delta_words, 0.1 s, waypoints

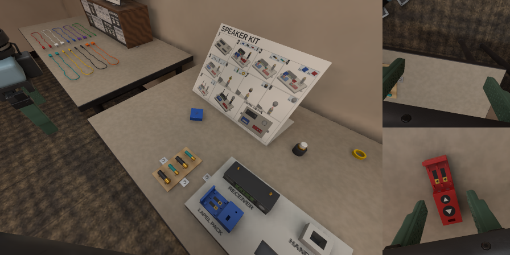R 704 416 89, -1 100 -1, -52 0 85, 56. L -319 241 257, 0 100 -1, -66 1 75, 110. Base. Camera 481, 0 75 66, 100 0 0

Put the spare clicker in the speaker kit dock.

R right 9 down 2 away 2 ccw 1 L right 0 B500500501
